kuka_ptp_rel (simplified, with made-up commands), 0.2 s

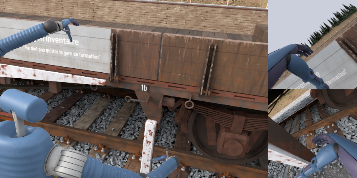R joints 39 36 -18 37 98 -60 10, 848 -554 692, 9 91 -40, 87 -27 -42, 116, tips 15 -27 139, 23 111 142, 6 111 142, -10 111 138. L joints 141 36 -97 88 63 -58 64, 783 131 1732, 73 -12 -67, -68 0 -73, 116, tips 15 27 139, 23 -110 143, 6 -111 142, -10 -112 138. Torso joints 423. Camera -741 -742 2069, 88 23 -41, 27 -96 5

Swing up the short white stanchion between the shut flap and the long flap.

R: PTP_REL {A1 -0.61, A2 -2.06, A3 -0.47, A4 -0.57, A5 -0.19, A6 2.20, A7 -1.22}
